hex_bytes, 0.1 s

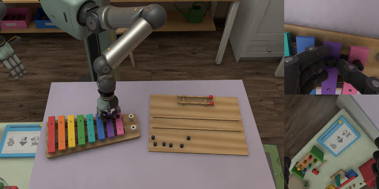R -610 1006 954, 0 100 0, 78 0 -63, 126, tips 0 -75 145, 23 74 147, 0 74 147, -23 74 147. L -148 1133 767, -4 100 -1, 98 4 18, 14, tips 0 16 145, 23 -11 146, 0 -16 148, -23 -11 146. Base. Camera 1210, 0 79 62, 100 -1 0

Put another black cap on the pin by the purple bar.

800800800800800800000800800800800800800800800800800800800800800800800800800D8680081D8008007DC8008007E28038007DC800800800800
